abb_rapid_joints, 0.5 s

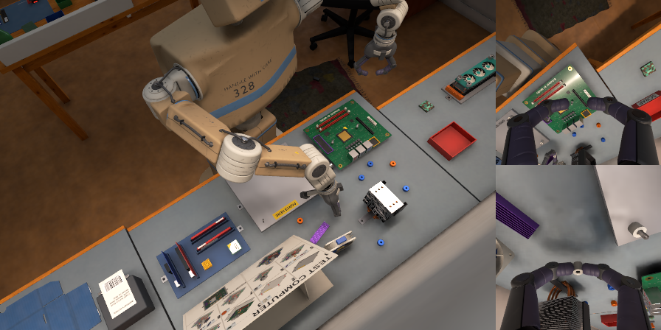R joints 99 2 -124 75 -40 6 28, 496 -40 829, 22 26 -94, -77 64 0, 8, tips 0 -13 129, 0 12 130. L joints 141 50 -126 130 -74 26 29, 306 329 993, 0 0 -100, 70 71 0, 24, tips 0 20 130, 0 -20 130. Torso joints 470. Base. Camera 645 -464 1866, -39 27 -88, 68 73 -8
T_ROB_R: MoveAbsJ [99.3,2.5,-124.0,75.0,-40.4,6.4,27.9], vmax, fine, tool0;
T_ROB_R: g_MoveTo 8.5;
T_ROB_R: Set_thumb [0.0,-13.5,129.0];
T_ROB_R: Set_index [0.0,11.6,130.1];
T_ROB_L: MoveAbsJ [141.4,50.0,-125.7,130.1,-74.3,25.7,29.2], vmax, fine, tool0;
T_ROB_L: g_MoveTo 24.0;
T_ROB_L: Set_thumb [0.0,20.3,129.5];
T_ROB_L: Set_index [0.0,-20.2,130.2];
Set_torso [470.5];
Set_base [0.0,0.0,0.0];

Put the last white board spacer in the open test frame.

T_ROB_R: MoveAbsJ [104.3,19.8,-123.9,98.9,-41.3,-2.2,28.1], vmax, fine, tool0;
T_ROB_R: g_MoveTo 0.0;
T_ROB_R: Set_thumb [0.0,-9.2,127.0];
T_ROB_R: Set_index [0.0,4.5,126.7];
T_ROB_L: MoveAbsJ [141.4,50.1,-125.8,130.1,-74.3,25.6,29.1], vmax, fine, tool0;
T_ROB_L: g_MoveTo 24.1;
T_ROB_L: Set_thumb [0.0,21.0,129.8];
T_ROB_L: Set_index [0.0,-20.8,130.2];
Set_base [0.0,0.1,0.0];
